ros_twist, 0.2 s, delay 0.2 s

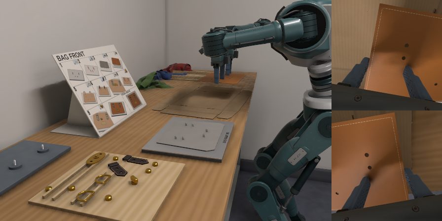R 381 -174 99, -1 9 -100, 9 -99 -9, 68. L 385 16 97, -1 -10 -100, -10 -99 10, 68. Base. Camera 61 1463 371, 37 -89 -28, -92 -38 -1

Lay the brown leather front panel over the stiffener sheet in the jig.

right_twist: {linear: {x: 0.000, y: 0.000, z: 0.000}, angular: {x: 0.00, y: 0.00, z: 0.00}}
right_gripper: {position: 0.066}
left_twist: {linear: {x: 0.000, y: 0.000, z: 0.000}, angular: {x: 0.00, y: 0.00, z: 0.00}}
left_gripper: {position: 0.066}
cmd_vel: {linear: {x: -0.008, y: 0.170}, angular: {z: 0.02}}
